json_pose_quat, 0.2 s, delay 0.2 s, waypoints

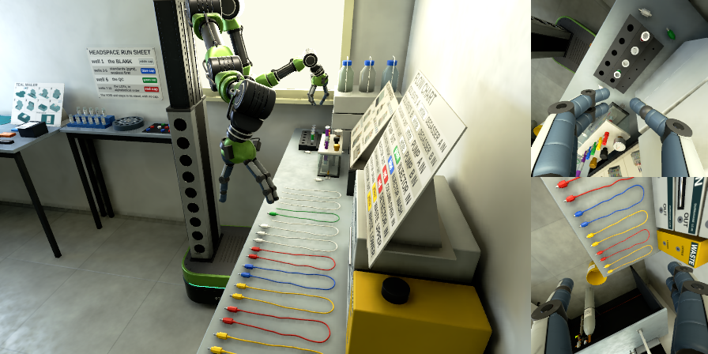R 342 -878 322, 17 -27 -95, 91 -33 26, 126, tips 0 -75 146, 12 74 147, -12 74 147. L 516 226 246, -7 -7 -99, 88 46 -10, 28, tips 0 23 146, 12 -22 147, -12 -22 147. Base. Camera 499 -1583 757, -13 87 -47, 99 13 -3
{"right": {"position": [0.342, -0.878, 0.322], "rotation": [0.161, 0.815, 0.556, -0.006], "gripper": 0.126, "thumb": [0.000, -0.075, 0.146], "index": [0.012, 0.074, 0.147], "middle": [-0.012, 0.074, 0.147]}, "left": {"position": [0.516, 0.226, 0.246], "rotation": [0.012, -0.519, -0.853, 0.050], "gripper": 0.028, "thumb": [0.000, 0.023, 0.146], "index": [0.012, -0.022, 0.147], "middle": [-0.012, -0.022, 0.147]}, "base": [0.000, 0.000, 0.000]}

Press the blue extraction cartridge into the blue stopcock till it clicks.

{"right": {"position": [0.342, -0.878, 0.323]}, "left": {"position": [0.506, 0.295, 0.146], "rotation": [0.024, -0.492, -0.869, 0.045]}}
